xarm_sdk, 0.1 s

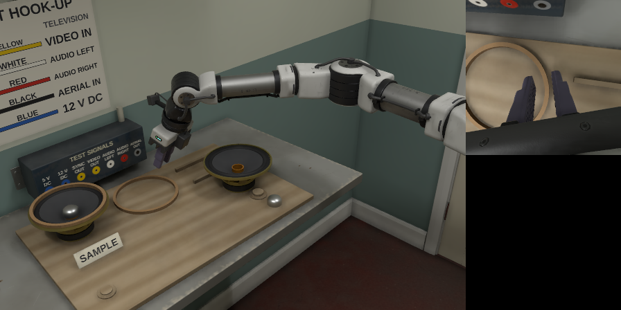R 883 371 71, 37 20 -91, 47 -88 -1, 22. Base. Camera -94 767 667, 74 -46 -49, -55 -84 -4
arm.set_servo_cartesian([882.9, 370.6, 71.0, -179.5, -24.8, 27.8])
arm.set_gripper_position(173)
base.move(0.0, 0.0, 0.0)

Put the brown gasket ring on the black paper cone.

arm.set_servo_cartesian([885.8, 373.1, 60.8, -180.5, -25.5, 30.2])
base.move(-0.3, 0.0, 0.0)
